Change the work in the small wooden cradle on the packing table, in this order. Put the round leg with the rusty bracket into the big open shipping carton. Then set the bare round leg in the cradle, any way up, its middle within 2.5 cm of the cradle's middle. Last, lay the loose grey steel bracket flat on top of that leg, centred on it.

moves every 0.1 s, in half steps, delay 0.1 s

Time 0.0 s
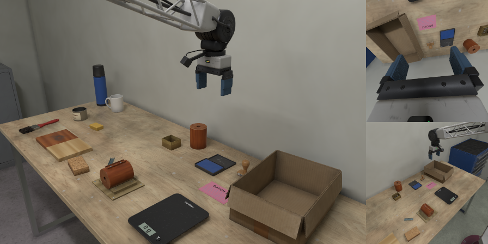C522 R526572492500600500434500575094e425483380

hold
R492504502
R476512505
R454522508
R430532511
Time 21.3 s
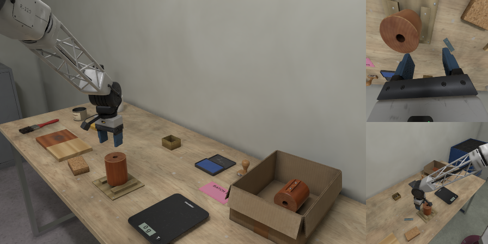C522 R431633529500600500412500547057e402492405

R474524561502462500500
R478534555502460502500
R480544551500462502500
R482560547500466500500
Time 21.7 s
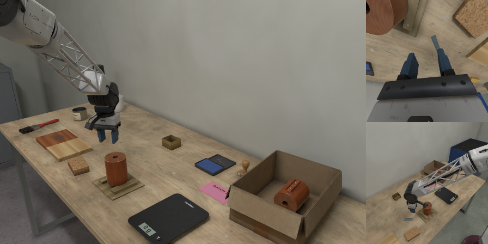C522 R425638541500600500402500520046e402498416

R482576541500472500500
R487582529500482500500
R493576516
R496558508
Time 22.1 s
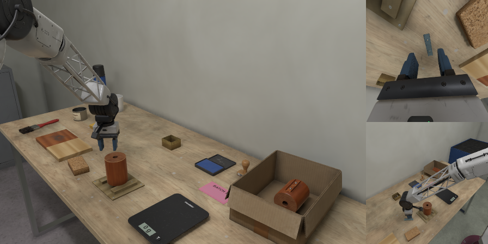C522 R422653550500600499400500500046e402506429

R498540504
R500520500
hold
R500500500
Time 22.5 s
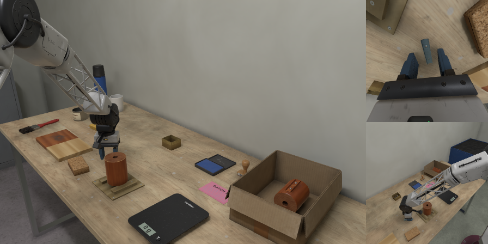C522 R421662551500600499400500499046e402510434

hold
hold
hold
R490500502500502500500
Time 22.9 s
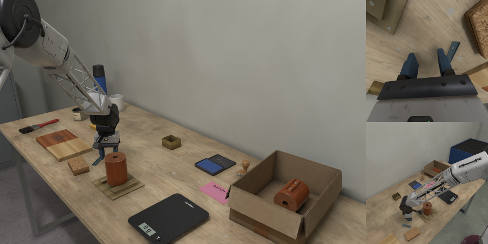C522 R421662551500600500400500499046e402510434

R478500507500506500500
R462500511500514500500
R450500514500522500500
R448500514500524500500
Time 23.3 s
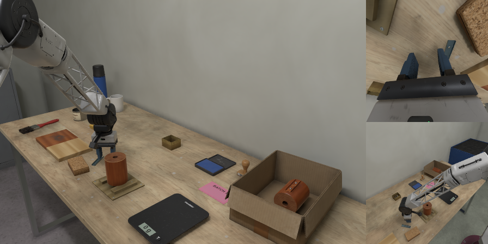C522 R417662552500600500400500504046e401511434

R452502514500522500500
R464502511500514500500
R476500507500506500500
R488500504
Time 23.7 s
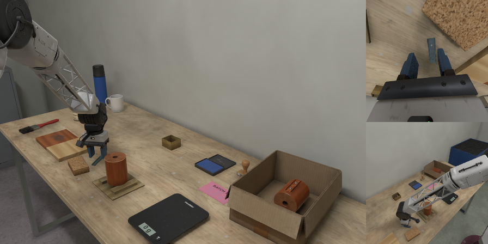C522 R408662555500600500402500519046e396511436

hold
R500500500
hold
hold
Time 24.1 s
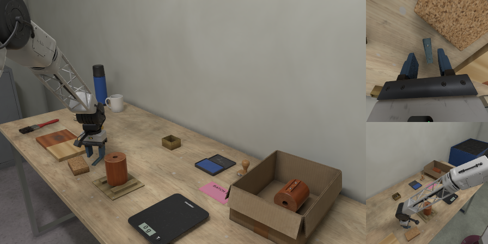C522 R406662555500600500402500520046e396511436

hold
R500510506500504500500
R500522512500506500500
R501530514500506500500
R500530512502506500500
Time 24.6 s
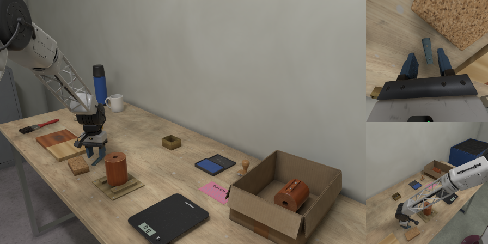C522 R406664556500600500402500522046e396513438

R500526508
R500520504500502500500
R500510502
R500504500
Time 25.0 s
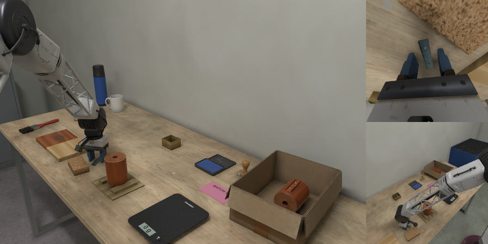C522 R406669558500600500403500525046e396516441

hold
R500500500500500500464
hold
hold
hold
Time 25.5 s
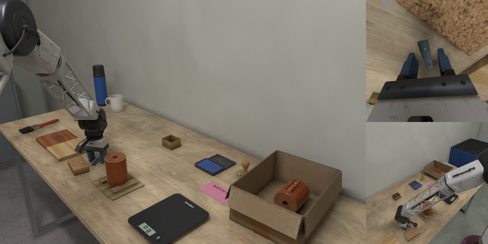C522 R406670558500600500403500525040e396516442

hold
hold
hold
R500500500500500500492
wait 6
R500484500
R500464500
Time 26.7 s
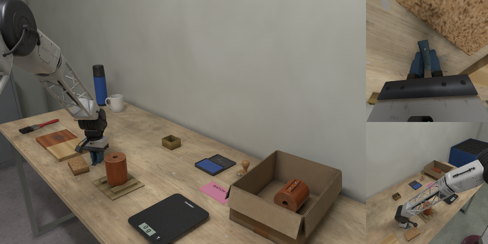C522 R406670558500600500403500525017e396516442

R502436496
R506420490
R513404481
R521402469
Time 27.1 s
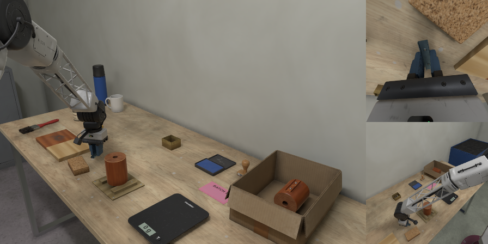C522 R407658557500600500403500525017e396511436

R530406457
R540418442
R547436430
R553450422
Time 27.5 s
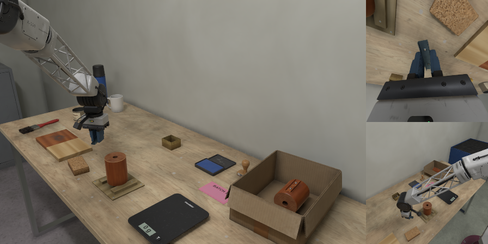C522 R413639549500600500403500525017e397500421

R557464416
R559474412
R561488410
R561498412
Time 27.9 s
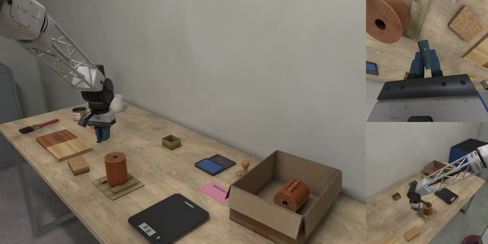C522 R424631531500600500403500525017e400492405

R553512420
R544524434
R528534459
R515538479
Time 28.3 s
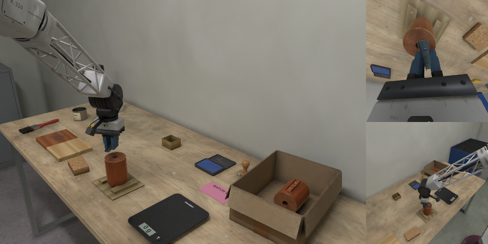C522 R435633515500600500403500525017e402489394

R504534494
R500524498
R500512500
hold
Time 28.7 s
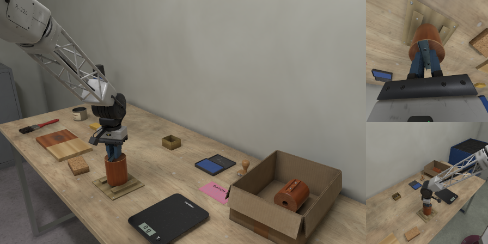C522 R437639512500600500403500525017e404490396

hold
hold
R500500500500500500528
hold
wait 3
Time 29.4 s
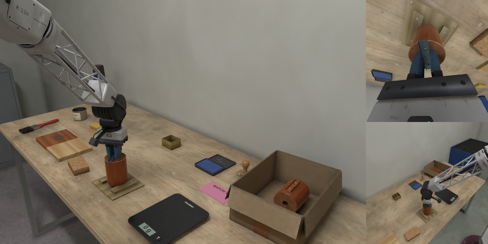C522 R437640512500600500403500525023e404490396

hold
hold
hold
R500494500
R500482500
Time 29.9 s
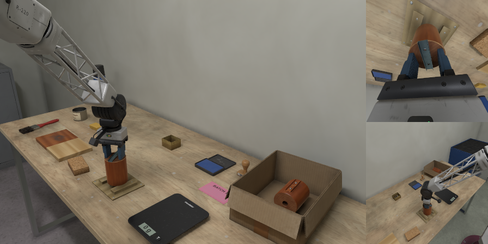C522 R437640512500600500403500525045e404490396

R500462500
R500440500
R500422500
R500412500
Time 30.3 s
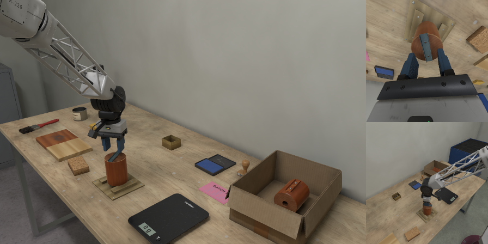C522 R437630512500600500403500525045e403488392

R500418500
R500428500
R500444500
R500462500
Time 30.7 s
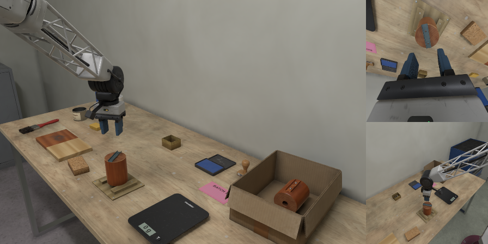C522 R437614512500600500403500525045e400484384

R500478500
hold
hold
hold
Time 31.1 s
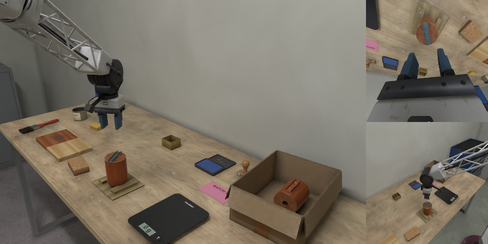C522 R437610512500600500403500525045e400483381

hold
hold
hold
hold
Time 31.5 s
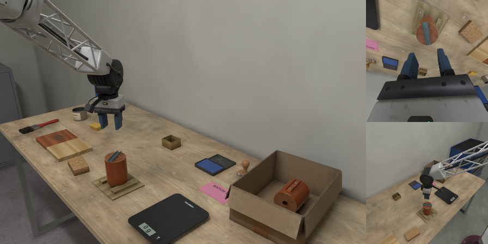C522 R437610512500600500403500525045e400483381

hold
hold
hold
hold
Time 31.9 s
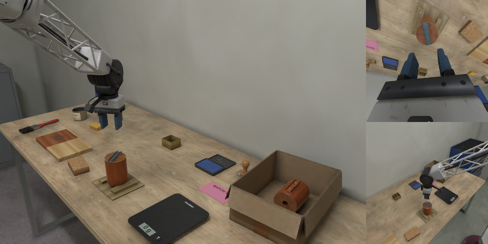C522 R437610512500600500403500525045e400483381

done
